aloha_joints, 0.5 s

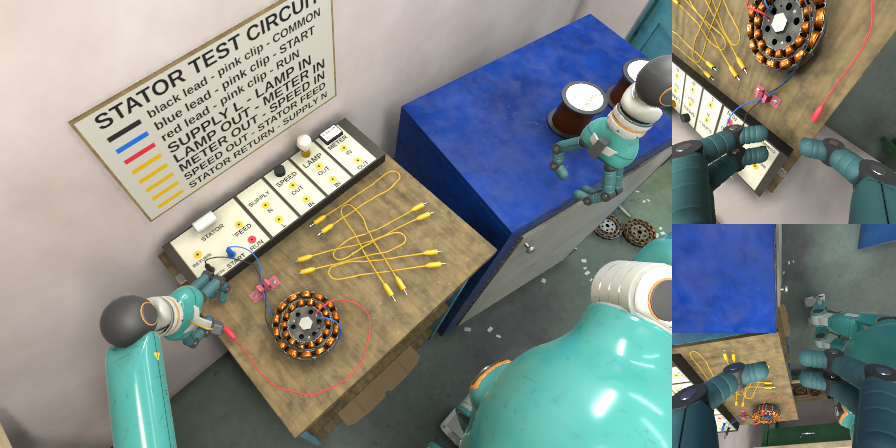R joints 142 132 -78 129 -48 106 51, 264 -368 213, 6 25 -97, -97 23 0, 29, tips 0 -24 129, 12 22 130, -12 22 130. L joints 111 72 -71 77 -64 80 140, 613 221 120, 8 -42 -91, -32 85 -42, 29, tips 0 23 129, 12 -23 131, -12 -22 131. Torso joints 386. Base. Camera 253 241 942, 34 -32 -88, -73 -68 -3
[1.940, 1.253, -1.232, 1.339, -1.115, 1.403, 2.451, 0.23, 0.000, 0.023, 0.129, 0.012, -0.023, 0.131, -0.012, -0.022, 0.131, 2.474, 2.310, -1.356, 2.257, -0.836, 1.855, 0.884, 0.23, 0.000, -0.024, 0.129, 0.012, 0.022, 0.130, -0.012, 0.022, 0.130, 0.386, 0.000, 0.000, 0.000]

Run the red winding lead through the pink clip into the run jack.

[1.985, 1.184, -1.391, 1.487, -1.402, 1.457, 2.317, 0.23, 0.000, 0.023, 0.129, 0.012, -0.023, 0.131, -0.012, -0.022, 0.131, 2.473, 2.311, -1.358, 2.258, -0.837, 1.854, 0.883, 0.23, 0.000, -0.024, 0.129, 0.012, 0.023, 0.130, -0.012, 0.023, 0.130, 0.386, 0.000, 0.000, 0.000]
